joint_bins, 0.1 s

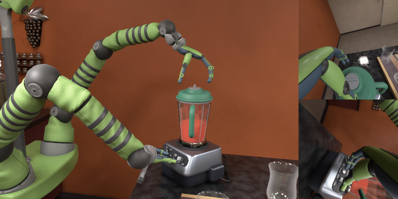R joints 0 39 0 102 -110 -57 -32, 676 -21 140, 66 65 -37, -70 71 0, 49, tips 15 9 146, 23 72 144, 6 72 143. L joints -14 29 12 59 -39 61 45, 754 134 437, 10 -24 -97, -96 -28 -3, 112, tips 15 22 143, 23 -104 144, 6 -105 144. Torso joints 510. Camera 819 -1052 619, -21 95 -22, 98 22 0

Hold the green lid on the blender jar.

128 128 128 128 128 128 128 105 128 128 128 128 128 128 128 128 128 128 128 128 128 128 128 128 241 128 128 128 128 128 128 128 128 128 128
